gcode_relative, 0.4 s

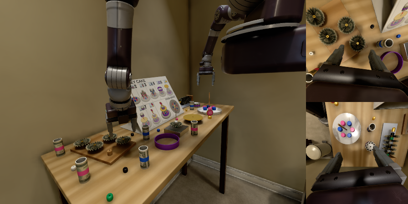R 405 -463 987, -3 24 -97, 99 16 1, 94. L 448 282 890, 38 -21 -90, -48 -88 1, 76. Base. Camera 26 567 1097, 65 -73 -21, -76 -65 -7

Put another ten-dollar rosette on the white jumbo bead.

T2 G91 G1 X22.7 Y-13.3 Z-31.2
